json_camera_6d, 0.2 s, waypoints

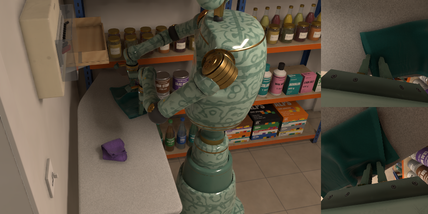R -157 -108 1853, -3 82 56, -20 -56 80, 14. L -101 17 1682, -19 81 55, -10 -58 81, 26. Base. Camera 1893, 1 -81 -58
{"right": {"position": [-0.157, -0.108, 1.853], "rotation": [-0.978, 0.089, -0.188, -0.205, -0.558, 0.804], "gripper": 0.014}, "left": {"position": [-0.101, 0.017, 1.682], "rotation": [-0.978, -0.097, -0.186, -0.097, -0.576, 0.811], "gripper": 0.026}, "base": [0.000, 0.000, 0.000]}

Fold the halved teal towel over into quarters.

{"right": {"position": [-0.167, -0.115, 1.863], "rotation": [-0.976, 0.085, -0.201, -0.213, -0.561, 0.800], "gripper": 0.014}, "left": {"position": [-0.101, 0.019, 1.683], "rotation": [-0.978, -0.096, -0.186, -0.097, -0.576, 0.812], "gripper": 0.026}, "base": [0.000, 0.000, 0.000]}
